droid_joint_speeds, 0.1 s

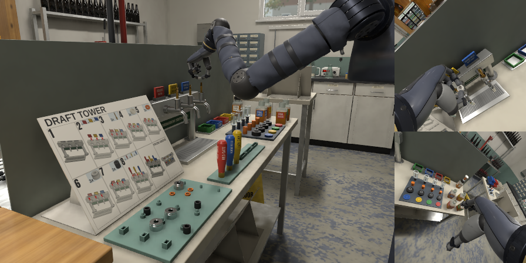R joints 110 94 -88 129 -99 78 -144, 420 -379 1226, 0 0 -100, 100 0 0, 96, tips 15 -12 123, 21 106 124, 4 106 125, -13 107 122, -28 104 102. L joints 49 25 -24 93 20 -98 39, 644 248 1119, 1 -6 -100, -95 -31 1, 5, tips 18 -32 106, 18 -60 108, 7 -44 65, -10 -42 58, -21 -42 52. Torso joints 823. Base. Camera -282 1059 1233, 73 -63 -26, -65 -76 0

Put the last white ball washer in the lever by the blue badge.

[0.00, 0.00, 0.00, 0.01, 0.00, 0.01, 0.01, 0.00, 0.000, 0.000, 0.000, 0.000, 0.000, 0.000, 0.000, 0.000, 0.000, 0.000, 0.000, 0.000, 0.000, 0.000, 0.000, 0.29, -0.42, -0.23, -0.67, -0.35, 0.23, 0.24, 1.00, 0.000, 0.000, 0.000, 0.000, 0.000, 0.000, 0.000, 0.000, 0.000, 0.000, 0.000, 0.000, 0.000, 0.000, 0.000, 0.000, 0.000, 0.000, 0.00]
